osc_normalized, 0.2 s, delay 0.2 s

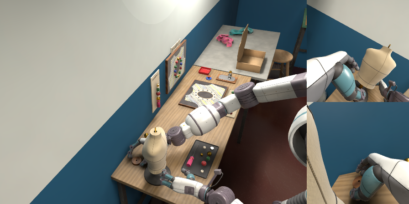R 788 241 800, 10 81 -57, 99 -3 13, 62, tips 25 18 154, 34 99 155, 9 101 154. L 520 284 931, 73 -54 -42, -64 -75 -15, 71, tips 21 -12 153, 30 -104 155, 6 -104 154. Base. Camera 127 926 1919, 48 -63 -61, -81 -59 -4

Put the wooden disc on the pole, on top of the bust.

[0.001, -0.002, 0.003, 0.000, 0.000, 0.000, 0.31, -0.001, -0.013, -0.005, 0.000, 0.009, -0.006, -0.003, 0.021, -0.005, 0.000, 0.000, 0.000, 0.000, 0.000, 0.000, -0.19, 0.000, 0.000, 0.000, 0.000, 0.000, 0.000, 0.000, 0.000, 0.000, 0.000, 0.000, 0.000]
